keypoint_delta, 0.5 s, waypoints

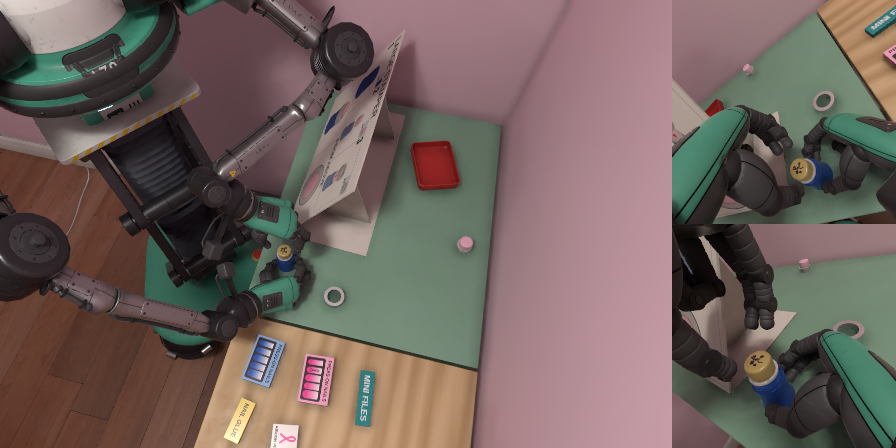R -94 920 374, 2 60 80, 100 0 -2, 31, tips 15 23 124, 24 69 125, 6 69 125, -10 43 56, -22 41 51. L -97 834 380, -1 100 3, -100 -1 6, 40, tips 15 -19 124, 23 -74 125, 6 -74 125, -10 -40 66, -21 -39 59. Base. Camera 939, 1 89 46, 100 -2 0

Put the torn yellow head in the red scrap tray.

R500502501514501499484501499t501528491i498484495m499488496r500500500l501499501 L504529502507500500494500500t500495500i500505500m500504500r500500500l500500500 B500500500
